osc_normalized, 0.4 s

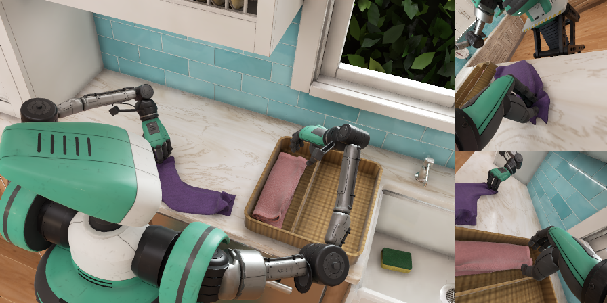R 562 -299 1064, 9 15 -99, 48 86 17, 44, tips 15 17 124, 21 77 125, 4 76 126, -12 77 121, -27 78 109. L 475 163 931, -4 -5 -100, 69 72 -7, 6, tips 14 -32 125, 21 -52 126, 4 -54 125, -13 -48 122, -28 -54 109. Base. Camera -384 -431 2030, 65 25 -72, 39 -92 2

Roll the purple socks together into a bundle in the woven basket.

[0.000, 0.000, 0.000, 0.000, 0.000, 0.000, 0.08, 0.000, 0.000, 0.000, 0.000, 0.000, 0.000, 0.000, 0.000, 0.000, 0.000, 0.000, 0.000, 0.000, 0.000, 0.000, -0.008, -0.009, 0.001, 0.000, 0.000, 0.000, 1.00, 0.003, -0.056, -0.006, -0.002, 0.027, -0.011, 0.000, 0.028, 0.000, 0.000, 0.000, 0.000, 0.002, 0.021, 0.000, 0.000, 0.000, 0.000]
